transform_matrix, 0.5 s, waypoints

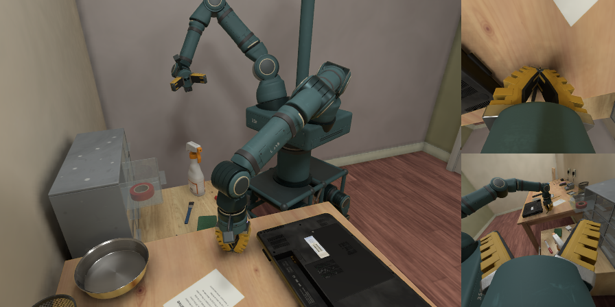R 460 -194 1017, 32 94 -7, 93 -33 -14, 87. L 701 379 741, 0 0 -100, 61 -79 0, 0. Camera 1029 819 1275, -54 -72 -45, -79 61 -4
right matrix: 0.154 0.935 0.321 0.460 0.021 -0.328 0.945 -0.194 0.988 -0.139 -0.070 1.017; gripper: 0.087
left matrix: 0.793 0.609 -0.004 0.701 0.609 -0.793 0.002 0.379 -0.002 -0.004 -1.000 0.741; gripper: 0.000

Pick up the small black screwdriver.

left matrix: 0.363 0.932 -0.001 0.676 0.932 -0.363 0.004 0.337 0.003 -0.003 -1.000 0.745
